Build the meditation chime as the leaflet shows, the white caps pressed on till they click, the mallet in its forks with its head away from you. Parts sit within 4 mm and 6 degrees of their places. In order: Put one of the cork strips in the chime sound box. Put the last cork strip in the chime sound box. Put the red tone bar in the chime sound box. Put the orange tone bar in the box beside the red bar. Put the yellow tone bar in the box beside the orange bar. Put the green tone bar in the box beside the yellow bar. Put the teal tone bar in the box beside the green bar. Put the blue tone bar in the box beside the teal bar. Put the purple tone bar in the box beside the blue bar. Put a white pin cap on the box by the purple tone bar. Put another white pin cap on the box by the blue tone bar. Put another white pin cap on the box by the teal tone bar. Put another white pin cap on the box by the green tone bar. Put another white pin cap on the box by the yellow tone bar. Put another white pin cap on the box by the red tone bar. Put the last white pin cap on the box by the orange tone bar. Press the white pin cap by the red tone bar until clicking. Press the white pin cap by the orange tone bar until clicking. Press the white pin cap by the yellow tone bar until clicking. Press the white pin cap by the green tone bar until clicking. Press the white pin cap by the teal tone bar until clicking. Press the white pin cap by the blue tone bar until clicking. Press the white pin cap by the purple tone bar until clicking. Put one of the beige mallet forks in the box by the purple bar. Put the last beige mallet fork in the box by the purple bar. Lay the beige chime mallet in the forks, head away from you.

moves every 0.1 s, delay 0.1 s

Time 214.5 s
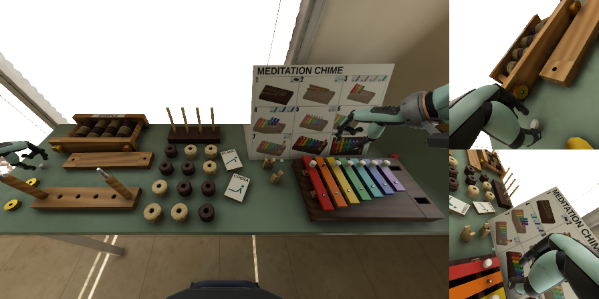C550 R576575318500600500443500582013t513521605i513557606m505537562e631533238 L345612327500600500474500403016t513481605i513440605m505463562e371576241 E500534

L501504499
hold
hold
hold
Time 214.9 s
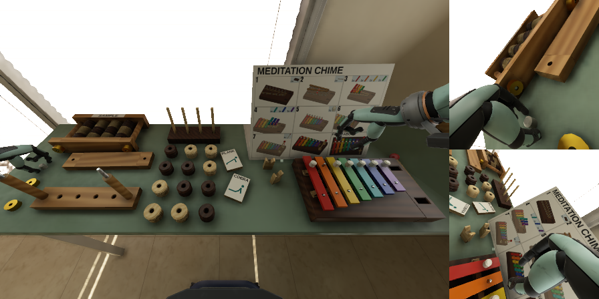C550 R576575318500600500443500582013t513521605i513557606m505537562e631533238 L345614327500600500474500403016t513481605i513440605m505463562e371577241 E500534

hold
Lt500497500i500503500
Lt500495500i500505500
Li500505500
Lt500495500i500505500
Lt499496500i500505500
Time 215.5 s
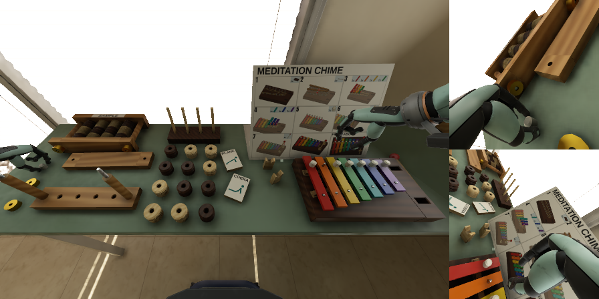C550 R576575318500600500443500582013t513521605i513557606m505537562e631533238 L345614327500600500474500403009t513476605i513446606m505463562e371577241 E500534

Lt499496500i500505500
Lt499496500i500506500
Lt500498499i500503499
Lt501494498i501507498m500500499
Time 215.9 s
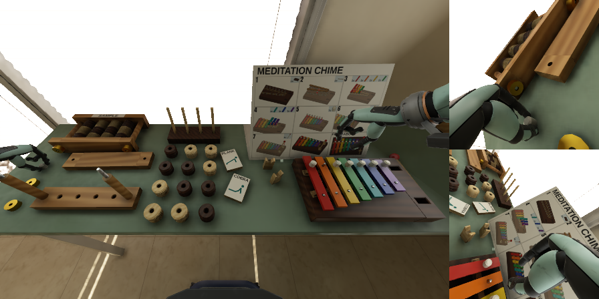C550 R576575318500600500443500582013t513521605i513557606m505537562e631533238 L345614327500600500474500403005t512474605i513449606m505463562e371577241 E500534

Lt502489496i502510496m500500497
hold
Li502510496m500500497
Lt501490497m500500497
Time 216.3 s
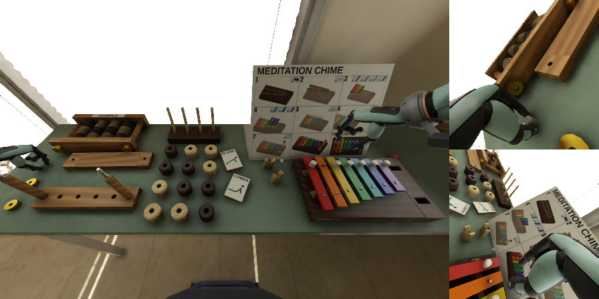C550 R576575318500600500443500582013t513521605i513557606m505537562e631533238 L345614327500600500474500403003t513472604i514450605m505463559e371577241 E500534

hold
Li501510497m500500497
L500496499
L501483499
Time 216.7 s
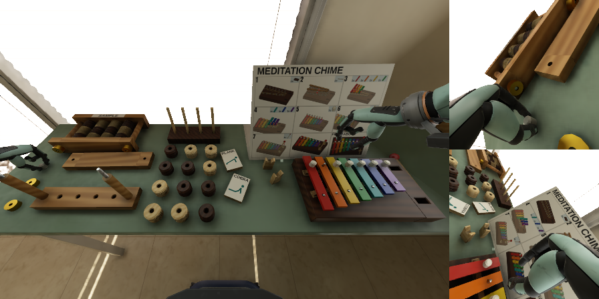C550 R576575318500600500443500582013t513521605i513557606m505537562e631533238 L345614327500600500474500403003t512472604i513450605m506463556e371576241 E500534

L503470498m500500498
L514463495
L528463493e493488487
L539471491m500499498
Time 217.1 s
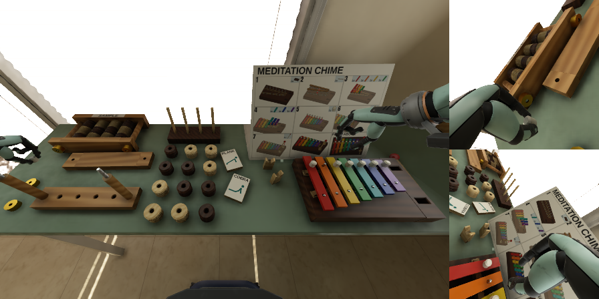C550 R576574318500600500443500582013t513521605i513557606m505537562e631533238 L351600325499600500474500403003t512472604i513450605m506463554e368570237 E500534

L545480490
L548485490
L550488492
L551489497
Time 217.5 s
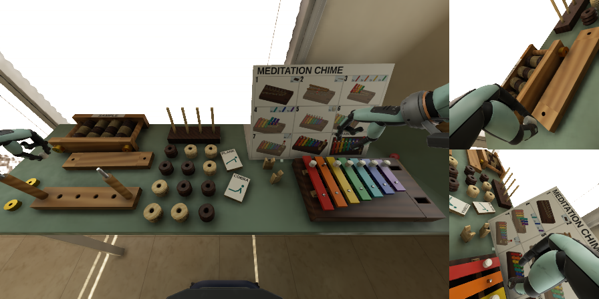C550 R576574318500600500443500582013t513521605i513557606m505537562e631533238 L372593322499600500474500403004t512472604i513450605m506462553e366566229 E500534

L550488502e500492509
L549488507
L548489513
L547489517
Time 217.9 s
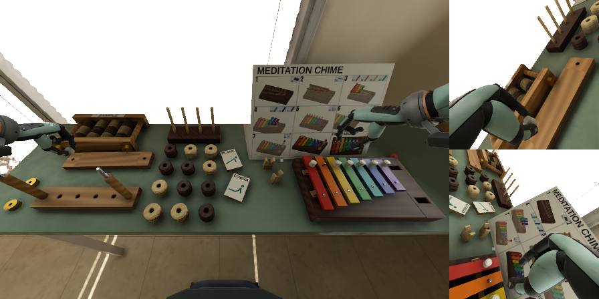C550 R576574318500600500443500582013t513521605i513557606m505537562e631533238 L394588325499600500474500403004t512472604i513450605m506462553e366561235 E500534

L546489519t503490498e509497537
L546491520e512506540
L543494519e514510538
L530502514
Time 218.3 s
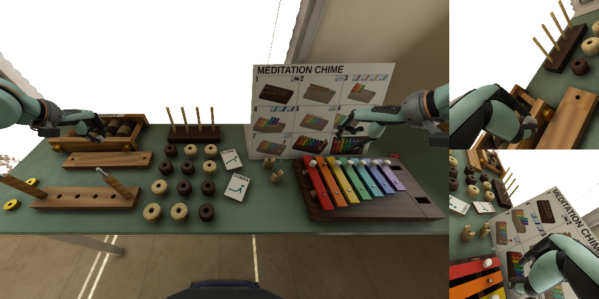C550 R576574317500600500443500582013t513521605i513557606m505537562e631533238 L413585334499600500474499403004t514472605i513450605m506462553e371561250 E500534

L517510507
L508508502
hold
Lt500490497
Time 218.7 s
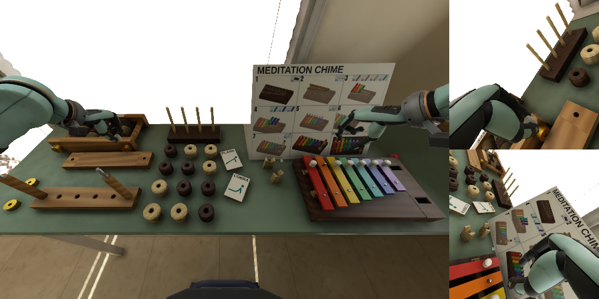C550 R576574317500600500443500582013t513521605i513557606m505537562e631532238 L418589336500600500474500403004t514472605i513450605m506462553e373564254 E500534

hold
hold
B499495500
B498487500
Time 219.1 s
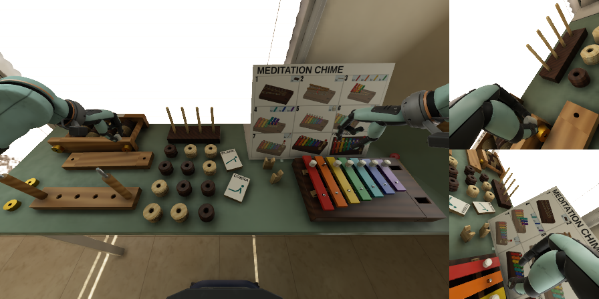C550 R576574317500600500443500582013t513521605i513557606m505537562e631533237 L418589336500600500474500403004t513472605i513450605m506462553e373564254 E500534

B496478501
B495470501
B494462500
B492454500
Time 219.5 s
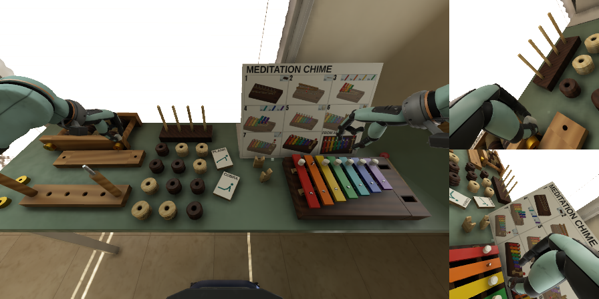C550 R576574317500600500443500582013t513521605i513557606m505537562e631532237 L418589336500600500474500403004t513472605i513450605m506462553e373564254 E500534

B491448501
B491443501
B490439500
B489435500
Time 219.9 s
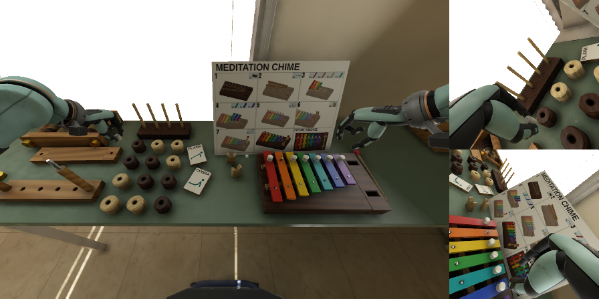C550 R576574317500600500443500582013t513521605i513557606m505537562e631532237 L418589336500600500474500403004t513472605i513450605m506462553e373564254 E500534

B489434501
B489434501
B489434501
B489436501
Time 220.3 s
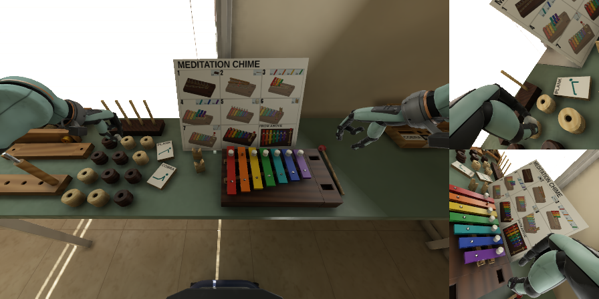C550 R576574317500600500443500582013t513521605i513557606m505537562e627533238 L418589336500600500474500403004t513472605i513450605m506462553e369564254 E500534

B490440500
B490444500
B491450501
B493457501
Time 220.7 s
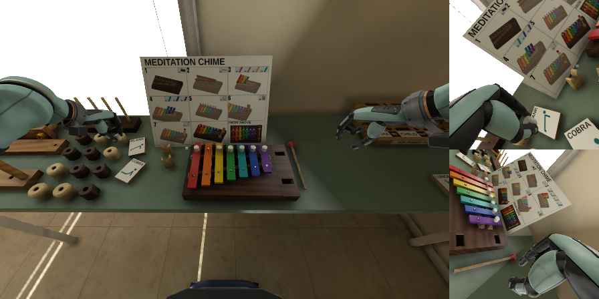C550 R576575318500600500443500582013t513521605i513557606m505537562e630533238 L417588336500600500474500403004t513472605i513450605m506462553e372564254 E500534

B494464500
B495472500
B497480500
B498489500
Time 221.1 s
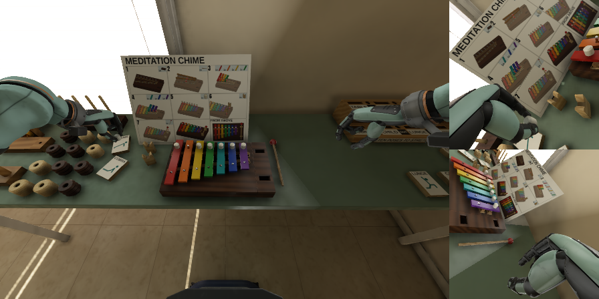C550 R575574318500600500443500582013t513521605i513557606m505537562e630533238 L417588336500600500474500403004t513472605i513450605m506462553e372564254 E500534

hold
hold
hold
hold
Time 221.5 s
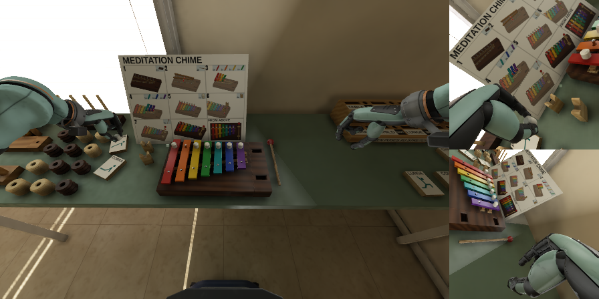C550 R576574317500600500443500582013t513521605i513557606m505537562e631533238 L418589336500600500474500403004t513472605i513450605m506462553e373564254 E500534

hold
L510488499
L521481499
L535485499
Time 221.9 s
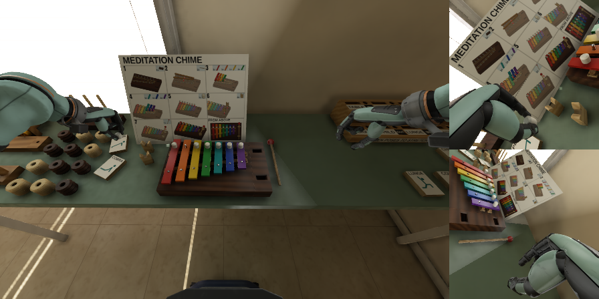C550 R576574317500600500443500582013t513521605i513557606m505537562e631533238 L422585336500600500474500403004t513472605i513450605m506462553e374562257 E500534

L547492499
L553496499
L554498499
L553499498e529508534
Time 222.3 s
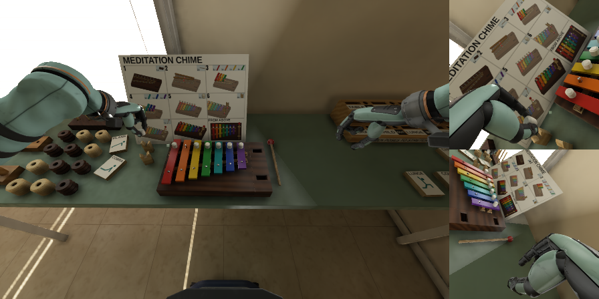C550 R576574317500600500443500582013t513521605i513557606m505537562e630533238 L447583336499600500474500403004t513472605i513450605m506462553e383563270 E500534

L552500498e532508532
L549507499e532509528
L543514499500501500500e530512522
L526521498
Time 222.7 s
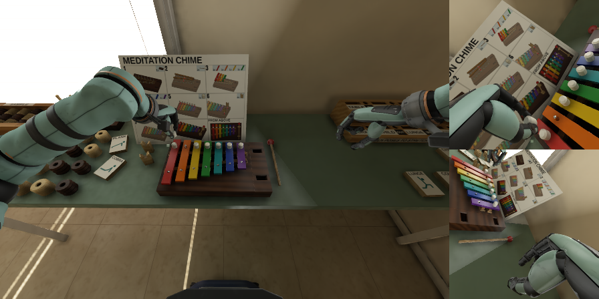C550 R576574317500600500443500582013t513521605i513557606m505537562e630532238 L466587336499600500474500404004t513472605i513450605m506462553e396566283 E500534

L509522499
L500514498
hold
L499499499
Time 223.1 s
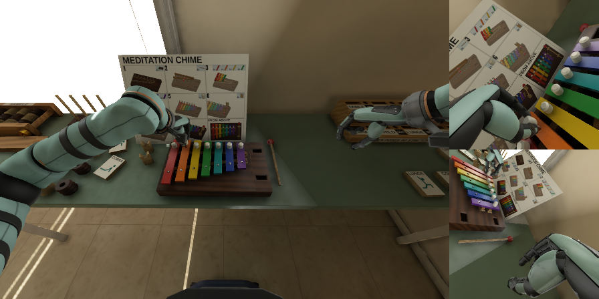C550 R576574317500600500443500582013t513521605i513557606m505537562e630532237 L469594336499600500473500404004t513472605i513450605m506462553e398571283 E500534

hold
hold
L498501500502500499500
L497503500503500498500
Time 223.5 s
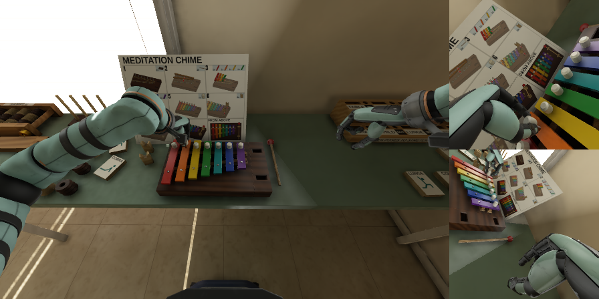C550 R576574317500600500443500582013t513521605i513557606m505537562e630532237 L469594336500600501473501404004t513472605i513450605m506462553e397571282 E500534

L497503499
L498503499
L500503499
L500503499
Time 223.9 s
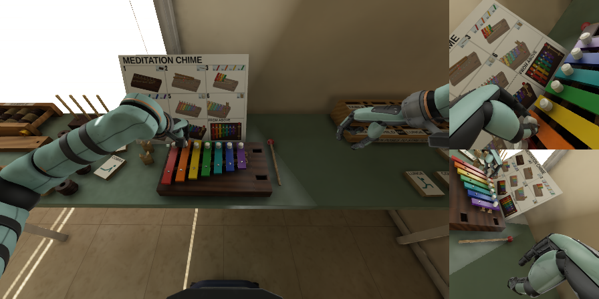C550 R576574317500600500443500582013t513521605i513557606m505537562e630532238 L468596337501600503473503404004t513472605i513450605m506462552e397573281 E500534

L500504499
L500504499
hold
hold
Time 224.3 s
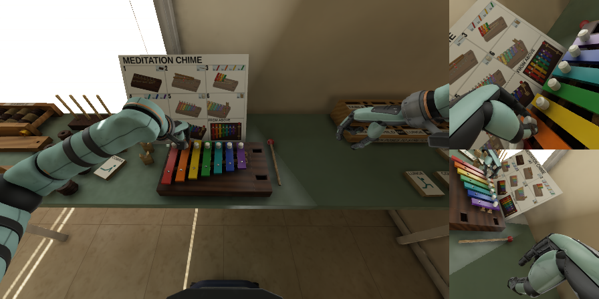C550 R576574317500600500443500582013t513521605i513557606m505537562e630533238 L468598337501600503473503404004t513472605i513450605m506462552e397574281 E500534

Lt501492498i501507498
L499500499t500497499i500502499
Lt500501500i500499500
Lt500501500i500499500
Lt500502500i500498500
L499498500t500503500i500498500
L499495499t501505500i500495500m500500501
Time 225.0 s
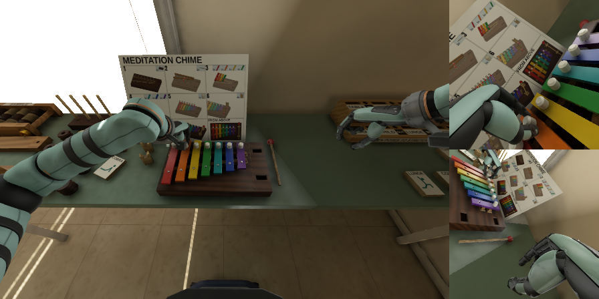C550 R576574317500600500443500582013t513521605i513557606m505537562e630533237 L468598336501600502473503404007t512475605i513448605m506462552e397574281 E500534

L500491499m500500502
L500486499t500502500m500501506
L499481499m500500505
L499472498503499499500m500500505
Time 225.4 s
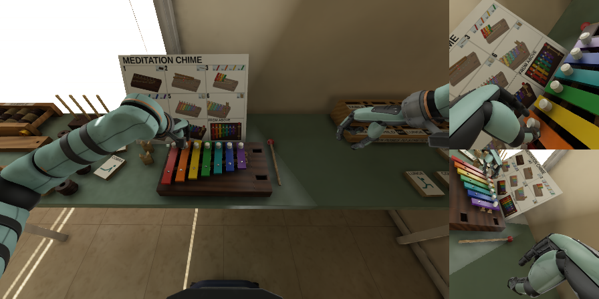C550 R576574317500600500443500582013t513521605i513557606m505537562e630532237 L468594337501600503473503404013t513479605i513443605m506463556e397571282 E500534

L500463498505497497500
L499454497508494495500
L498453496512492494500m500500502
L497476495513492494500e495501496
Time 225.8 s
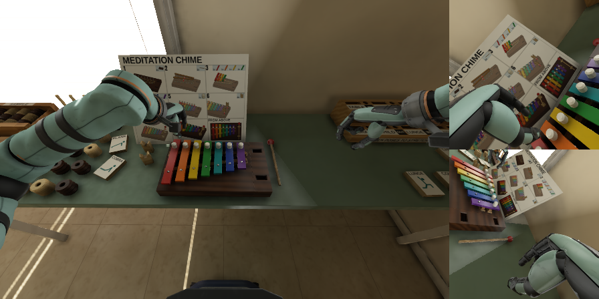C550 R576574317500600500443500582013t513521605i513557606m505537562e630532237 L468577336506599513480514403013t513479605i513443605m506463560e395562283 E500534

L497503495513493494500
L497520497510494495500m500500501
L498525498506496497500
L500515498503498498500
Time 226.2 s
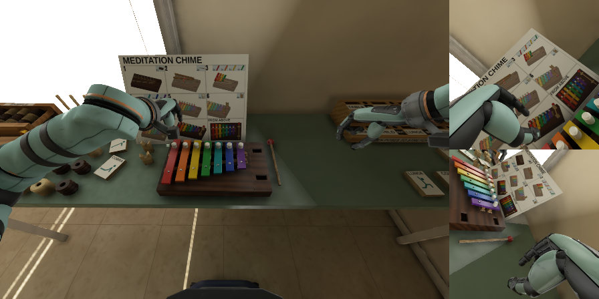C550 R576574317500600500443500582013t513521605i513557606m505537562e630533238 L467579336511595530492531405013t513479605i513443605m506463561e393571278 E500534

L500504498m500501501
hold
hold
hold
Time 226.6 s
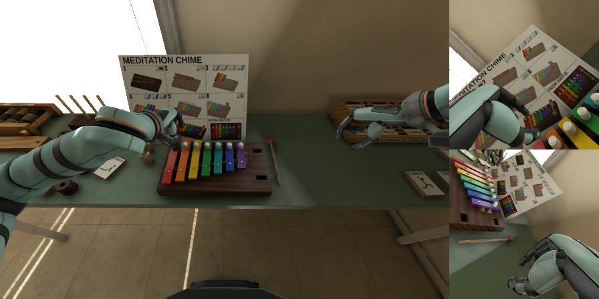C550 R576574317500600500443500582013t513521605i513557606m505537562e630532238 L467582335512594532493533406013t513479605i513443605m506464562e392572278 E500534

hold
hold
L499499499
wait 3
Lt513494500i500491501m499499503
Lt533480493i499467496m498491527
Lt542463480i503450486m496455543
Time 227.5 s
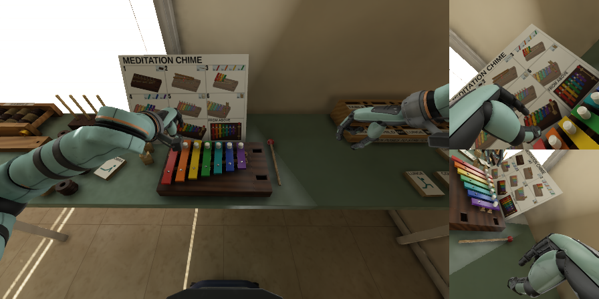C550 R576574317500600500443500582013t513521605i513557606m505537562e630533237 L467582335512594532493533406013t526473605i513432606m505463569e392573278 E500534

Lt531452467i508452480m497417525
Lt504449462i507469483m500416497
Lt490464472i507486490
Lt491484488i504494494m502488492
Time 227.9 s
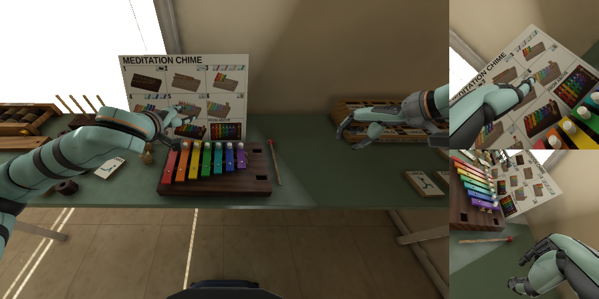C550 R576574317500600500443500582013t513521605i513557606m505537562e630533237 L467582335512594532493533406025t555418564i520384587m503377591e392573278 E500534

Lt497500501i499506505m500505504
Lt498512509i493529518m499536517
Lt490524511i492557520m500572501
Lt480534507i496564511m502578471
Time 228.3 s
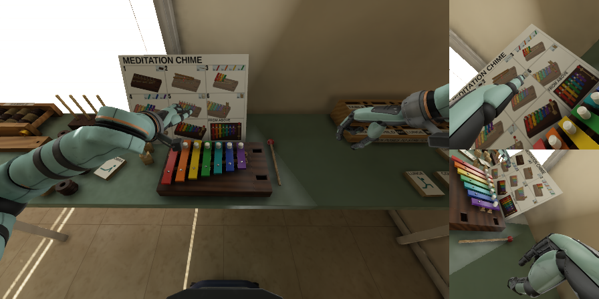C550 R576574317500600500443500582013t513521605i513557606m505537562e630533237 L467582335512594532493533406000t547424571i515412604m503411605e392573278 E500534

Lt473537497i499543501m502553461
Lt479528494m502518471
Lt488516496i500508498m501503490
Lt493507499m500501495
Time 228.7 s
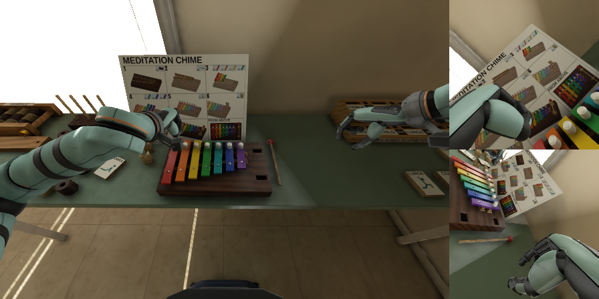C550 R576574317500600500443500582013t513521605i513557606m505537562e630533238 L467582335512594532493533406000t522460569i514457606m505463567e392573278 E500534

Lt497502499m500500495 B500501500
Lt498501499i500502499 B500508499
Lt499501499 B499519499
Li500501500 B499525499
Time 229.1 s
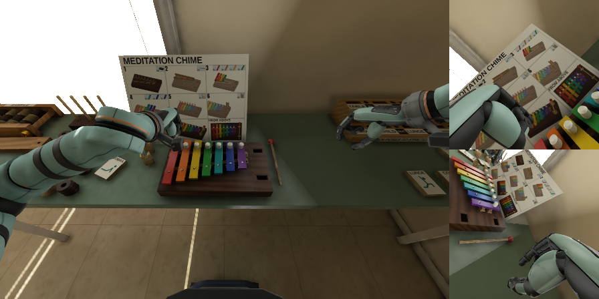C550 R575575317499600500443500582013t513521605i513557606m505537562e628533237 L466582335511594532493533406000t518462568i514460604m505463562e390572277 E500534

Li500501500 B500519499
Li500500501
hold
hold
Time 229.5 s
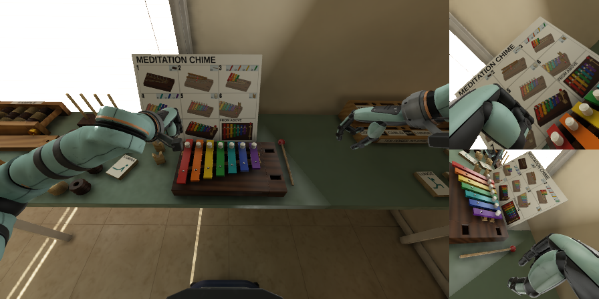C550 R576574317500600500443500582013t513521605i513557606m505537562e632532237 L468582336512594532493533406000t518463568i515460604m505463562e394573278 E500534

hold
hold
hold
hold
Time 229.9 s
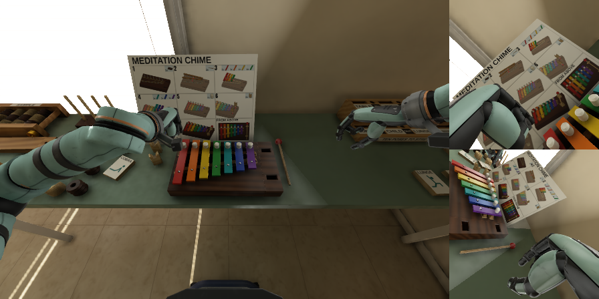C550 R576574317500600500443500582013t513521605i513557606m505537562e631533238 L467582335512594532493533406000t518463568i515461604m505463562e393573278 E500534

hold
hold
L500498499
L499504499
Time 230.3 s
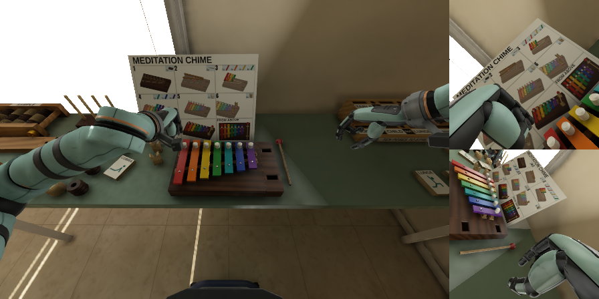C550 R576574317500600500443500582013t513521605i513557606m505537562e630533238 L467582335512594532493533406000t518463568i515461604m505463562e392573278 E500534

L498515499
L498521499
L499522499
L500516499
